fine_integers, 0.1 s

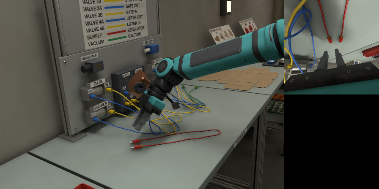R 604 435 68, 0 62 -78, -100 0 0, 23. Camera -236 702 472, 90 -31 -31, -35 -93 -7
60417,43540,6831,-18351,18276,6389,2272

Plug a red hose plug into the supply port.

60344,43642,5671,-18713,18057,6611,2273
